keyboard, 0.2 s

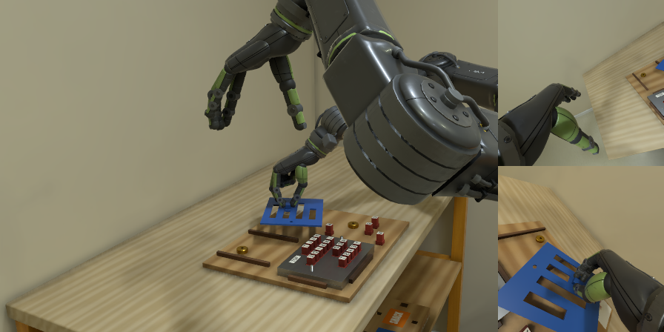R 71 434 1196, -9 99 -4, -98 -9 15, 7, tips 15 35 124, 24 57 125, 6 57 125, -9 41 58, -21 40 53. L 9 146 744, 0 100 0, 91 0 -41, 96, tips 15 12 123, 21 -106 124, 4 -106 125, -13 -107 122, -28 -104 102. Base. Camera 515, -1 27 96, 100 5 0

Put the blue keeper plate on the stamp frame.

R> d6 f1 s18 q13 x7 ring -1 1 -1 little 0 1 -2
